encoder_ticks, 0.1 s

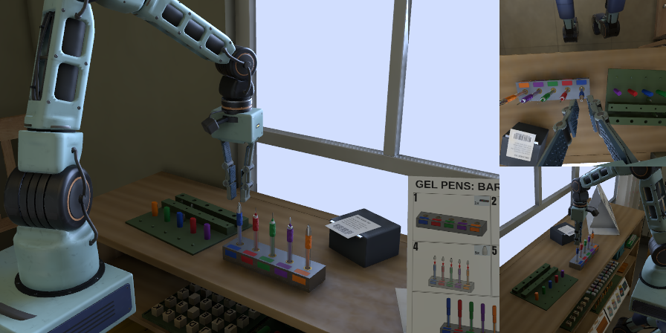R joints -20 16 -38 113 12 55 148, 439 -90 166, 0 0 -100, -14 99 0, 20. Torso joints 283. Camera -509 -759 644, 78 52 -34, 56 -83 -1
1816,2226,1617,3331,2184,2675,3737,20,283

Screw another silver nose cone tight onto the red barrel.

1804,2208,1640,3306,2161,2711,3674,20,283
